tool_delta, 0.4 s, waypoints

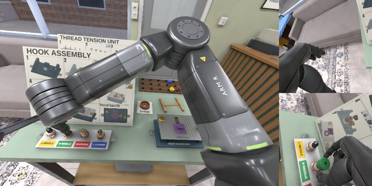R -233 349 197, 0 100 -1, -76 0 65, 21, tips 15 23 124, 15 74 126, 6 44 63, -10 42 56, -22 41 51. L -487 103 37, 0 100 0, 48 0 -88, 96, tips 15 12 123, 21 -106 124, 4 -106 125, -13 -107 122, -28 -104 102. Base. Head -29 32. Camera 415, 5 64 76, 100 -8 0

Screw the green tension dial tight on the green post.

R502503498500500500501t500498500i499499500m500501508r500499506l501498504 L498501500 B500500500 E500500
